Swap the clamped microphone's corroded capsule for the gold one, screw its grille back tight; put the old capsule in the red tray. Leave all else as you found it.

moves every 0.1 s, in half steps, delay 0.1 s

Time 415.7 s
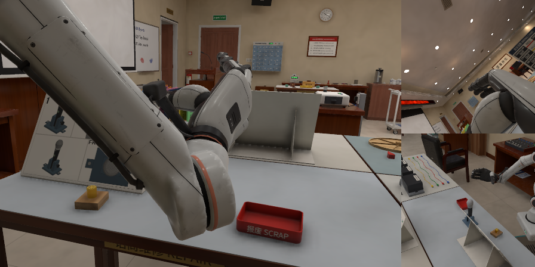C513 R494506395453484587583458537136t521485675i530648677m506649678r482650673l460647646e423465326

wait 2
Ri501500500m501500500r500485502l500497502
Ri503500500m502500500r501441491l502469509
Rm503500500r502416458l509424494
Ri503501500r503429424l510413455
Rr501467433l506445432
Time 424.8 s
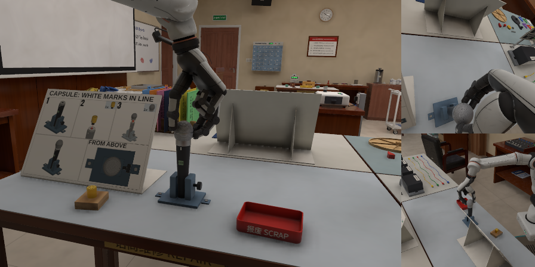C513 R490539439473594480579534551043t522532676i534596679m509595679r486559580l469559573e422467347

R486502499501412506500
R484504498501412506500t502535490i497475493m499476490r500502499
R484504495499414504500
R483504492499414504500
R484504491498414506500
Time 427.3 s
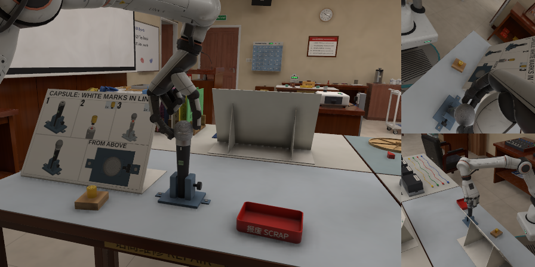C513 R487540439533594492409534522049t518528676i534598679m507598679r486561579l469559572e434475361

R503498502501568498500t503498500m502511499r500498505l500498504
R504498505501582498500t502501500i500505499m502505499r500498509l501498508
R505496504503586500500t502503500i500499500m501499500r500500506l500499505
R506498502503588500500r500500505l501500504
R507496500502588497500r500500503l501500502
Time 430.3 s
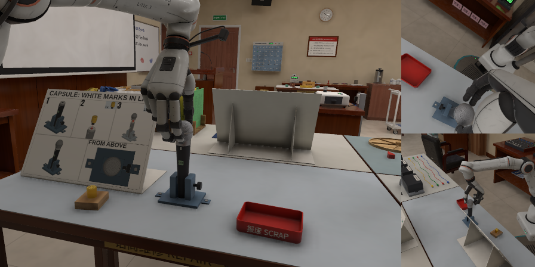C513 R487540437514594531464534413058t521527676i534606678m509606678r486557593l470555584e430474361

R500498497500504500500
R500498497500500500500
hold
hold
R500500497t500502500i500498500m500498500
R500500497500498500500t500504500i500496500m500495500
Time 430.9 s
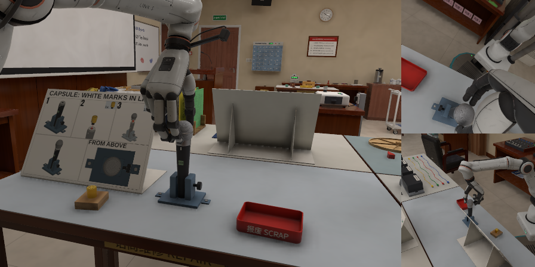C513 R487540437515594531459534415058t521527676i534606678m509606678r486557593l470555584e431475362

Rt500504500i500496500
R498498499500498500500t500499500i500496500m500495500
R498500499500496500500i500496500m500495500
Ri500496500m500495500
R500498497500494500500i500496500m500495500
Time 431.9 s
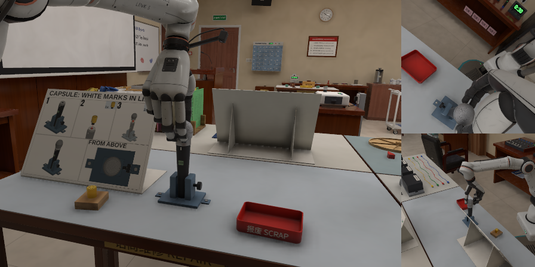C513 R487540437505594533486534407047t522529677i534598678m509596678r486557592l470556583e429474361

R511498498500408500500t502526495i498486497m499487496r500500496l501501496
R510496500501408498500r500500496
R509498502501408498500t501525494m500487496r500501496l500501497
R506498505501408498500r500501496l500501497
R504498505501410498500
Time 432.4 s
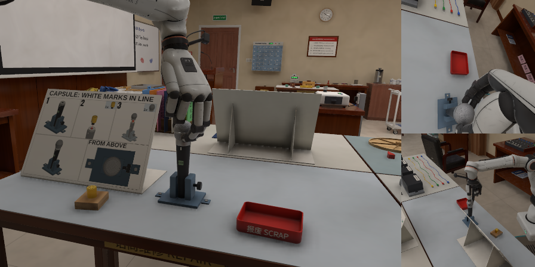C513 R488540437477594525562534429045t522530677i533597678m508595678r486558586l470557577e425470354

R504498505501410498500r499501496l500501497
R502498507502408501500
R500498507502408501500r499501497l500501497
R497498508503410500500
R495498506503410500500t500525494r500502498
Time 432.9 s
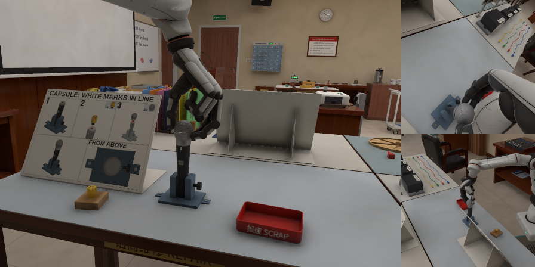C513 R489540438466594498594534502045t522530677i533597678m508595678r486559581l469559573e423468349

R494498505503410502500
R492498504503414502500
R490498503503414502500
R489500502502416504500
R490500500502418504500
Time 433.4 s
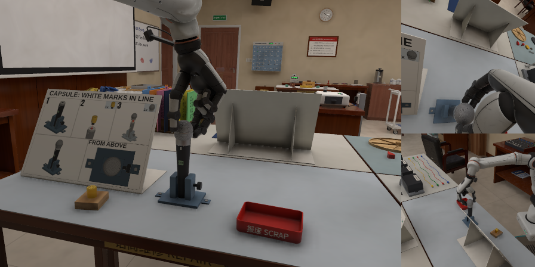C513 R489540439479594473560534572045t522531676i534598678m508596678r486560580l469559572e423468347

R488500499500418503500
R487500498499418504500
R488500496499418504500
R488500493499418504500
R489500492498414503500
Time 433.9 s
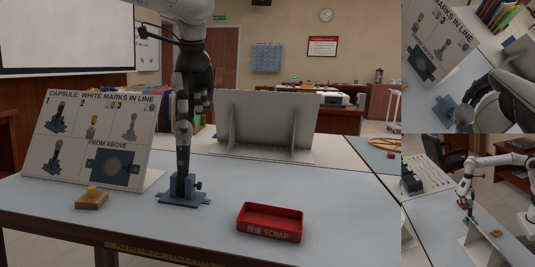C513 R488539440505594467491533594044t521531676i533598678m508596678r486560580l469559572e427469350

R489500492496414505500
R490500490496412505500
R491500488495414504500
R492500487496414502500
R494500488496418502500
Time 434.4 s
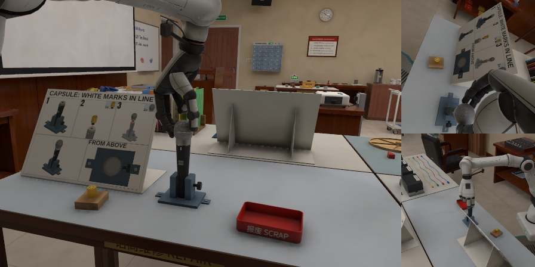C513 R487539439529594482424534556044t520531676i533597678m508596678r486560580l469559572e432473356

R496500489493430502500
R499500492493448502500
R500500493496472502500
hold
hold
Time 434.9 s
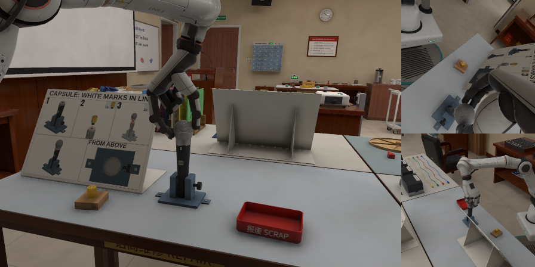C513 R487539439534594497407534512044t519531676i533597678m508596678r486560580l469559572e434475360

hold
Rt502512498i499493498m500493498
R501498496498504499500t499500500i500499500m500499500
R501498496498506499500t500499500i500501500m500501500
R501498496498506499500t500499500i500502500m500502500
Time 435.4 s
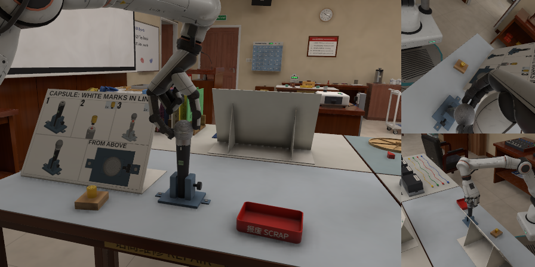C513 R487539439534594496407534513047t519529677i533598678m508597678r486560580l469559572e434476361

R500500497498510499500t501499500i500502500m500502500
R501500498500516500500t501498500i500503500m500502500
R502498501500532500500t502495500i500507500m500509500r500500504l500500503
R502498501500550500500m501509499r500498505l500498505
R502498504501568498500t501499500r500496506l501497509
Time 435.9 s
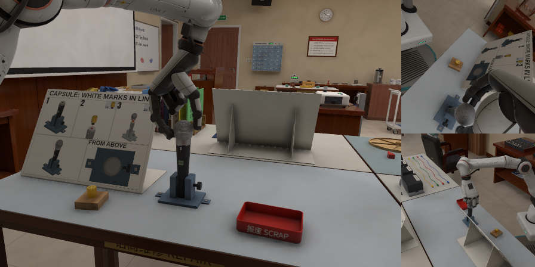C513 R487539439532594488411534530057t520525677i533604678m508604678r486560582l469559574e434475360

R504498505502582497500t501503500i500501500m501501500r500498507
R505496504504588498500m500498500l500501504
R506496502504588498500r500500506l501500503
R507496500504588498500i500499500r500500503
R507498500504588498500r500500503l501499503
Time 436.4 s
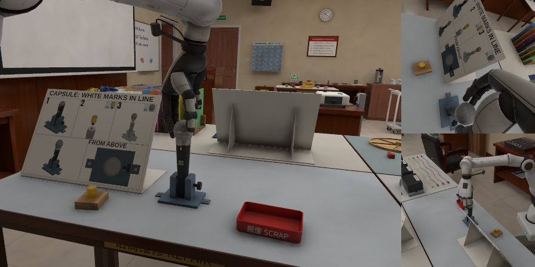C513 R488540439515594468458535583058t521527676i533606678m509606678r486557591l469556583e432472355

R507498500504588498500r500500502
R506496499502586497500
R507496498502586497500
R506496495502584497500
R508496493502584497500
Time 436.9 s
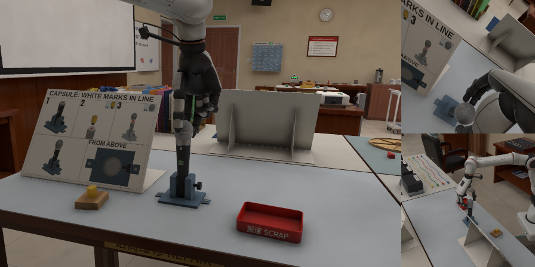C513 R488540439487594467533535588057t521527677i533605678m509606678r486557594l470556585e426469349

R506498492502586497500
R503496492500588497500
R502496491500590497500
R502498491500590497500
R500498490500592497500
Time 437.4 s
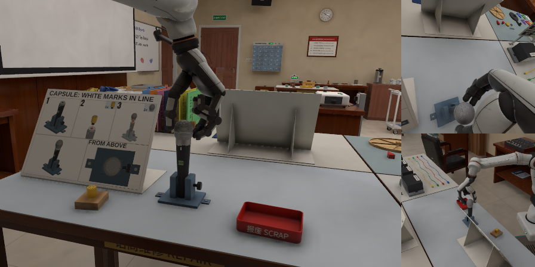C513 R489539438468594488587534535057t521527677i533605678m509606678r486557594l470556585e422467346

R500498490498592499500
R498498489498594499500
R496498489497594500500
R493498490497592500500
R492500494499592502500
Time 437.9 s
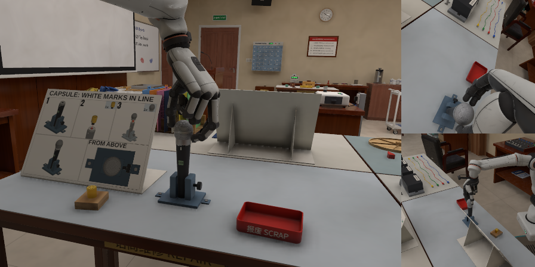C513 R489539437470594517583534455057t521527677i533605678m509606678r486557594l470556585e422468349

R492500494499594502500
R490500493499592502500
R488500496499590502500
R490500497499592502500
R490502500499592502500
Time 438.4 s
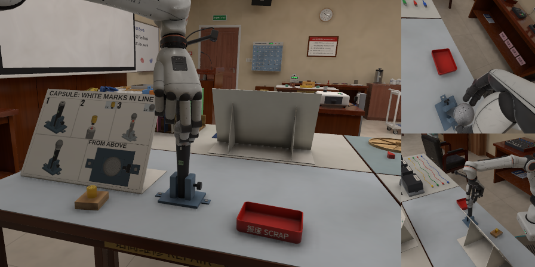C513 R488539437494594534518535408057t521527677i533605678m509606678r486557594l470556585e426471356

R490500500499586502500
R490500500500572503500
R493500500500552503500
R497498498502526501500
hold
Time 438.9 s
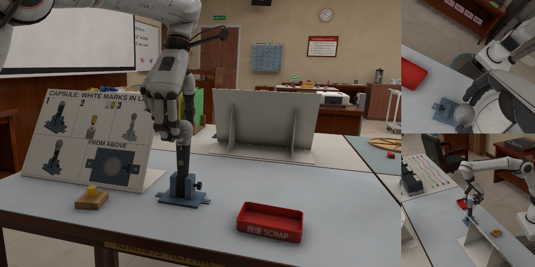C513 R487540437516594530458534416057t521527677i533605678m509606678r486557594l470556585e430475362

hold
hold
R501500498500498500500t500504500i500495500m500496500
Rt500505500i500494500m500495500
R500500497500498500500i500494499
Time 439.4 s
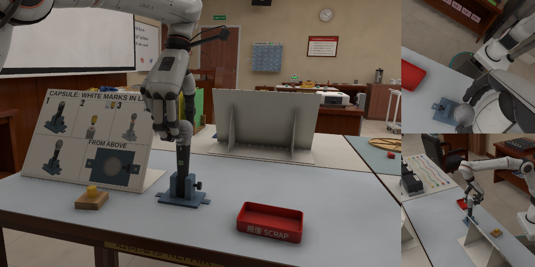C513 R487540437516594531458535416054t521529677i533603678m509604678r486557594l470556585e431475362

R500498497500496500500t500499500i500494500m500495500
Ri500494500m500495500
R500498497500498500500i500501500
R500500497500494500500m500495500
R501500498500488500500t501510499i499494499m500497499r500500499l500500498
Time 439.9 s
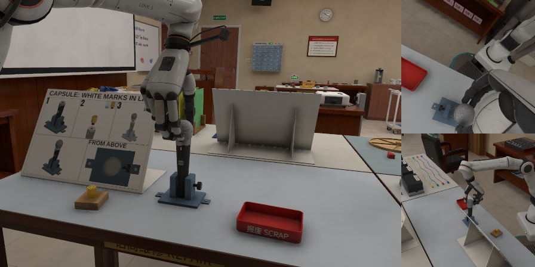C513 R487540437515594531460534415049t521528677i534598678m509598678r486557594l470556585e430475361

R501498498500474500500t501520497i499488498m500493498r500500496l500500496
R504498498500456500500t502527494i499485497m500490496l501500496
R508498496500432500500r500500496l501501496
R508498496500414500500t501526494i498484496m500488496r500500496l501501496
R510498497500410500500r500500496
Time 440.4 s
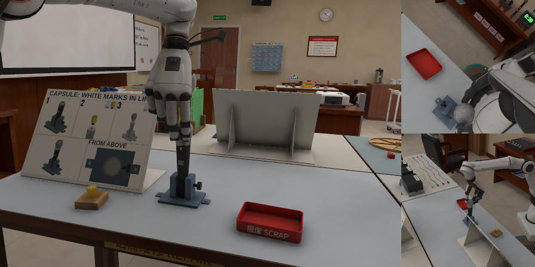C513 R488540437500594534499534406044t522531677i534597678m509596678r486557589l470557580e429473360

R510498500500406500500r500501496l500501497
R509498502501406498500r500501496l500501497
R506498502501408498500
R505498504501408498500r499501496l500501497
R504498505501406498500
